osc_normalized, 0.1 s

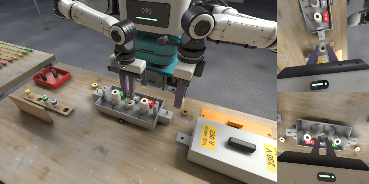R 425 49 84, 0 0 -100, 4 -100 0, 20. L 415 248 134, 0 0 -100, -100 0 0, 34. Base. Camera 807 294 521, -65 -34 -68, -45 89 -2

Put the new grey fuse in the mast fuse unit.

[0.003, -0.001, -0.032, 0.000, 0.000, 0.000, 0.77, 0.000, 0.000, 0.000, 0.000, 0.000, 0.000, 0.62, 0.000, 0.000, 0.000]
